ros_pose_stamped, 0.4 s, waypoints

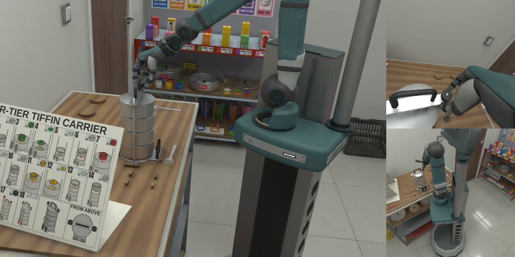R 235 -411 1147, 34 -4 -94, -8 -100 1, 18, tips 13 23 124, 15 70 126, 6 44 70. Base. Camera 1176 459 1620, -74 -51 -45, -59 80 6
pose: {position: {x: 0.2348, y: -0.4107, z: 1.1465}, orientation: {x: 0.984, y: -0.040, z: 0.172, w: 0.013}}
gripper: {position: 0.0184}
thumb: {thumb_x: 0.0132, thumb_y: 0.0233, thumb_z: 0.1241}
index: {index_x: 0.0153, index_y: 0.0697, index_z: 0.1256}
middle: {middle_x: 0.0063, middle_y: 0.0438, middle_z: 0.0702}
base: {forward: 0.0000, left: 0.0000, turn_left: 0.000}

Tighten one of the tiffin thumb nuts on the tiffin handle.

pose: {position: {x: 0.2378, y: -0.4098, z: 1.1472}, orientation: {x: 0.962, y: 0.267, z: -0.054, w: 0.018}}
gripper: {position: 0.0169}
thumb: {thumb_x: 0.0152, thumb_y: 0.0262, thumb_z: 0.1246}
index: {index_x: 0.0152, index_y: 0.0670, index_z: 0.1256}
middle: {middle_x: 0.0063, middle_y: 0.0434, middle_z: 0.0740}
